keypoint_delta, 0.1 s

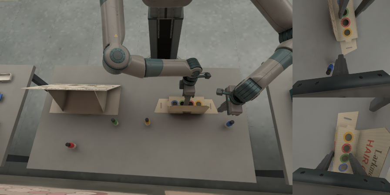R 158 961 360, -1 97 -23, -3 -23 -97, 64. L 330 922 289, -9 100 1, 7 0 100, 0. Base. Camera 1858, -6 93 37, 100 6 0

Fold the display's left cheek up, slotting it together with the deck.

R500503500500499498501502506 L504540534544501497545501497 B500500500
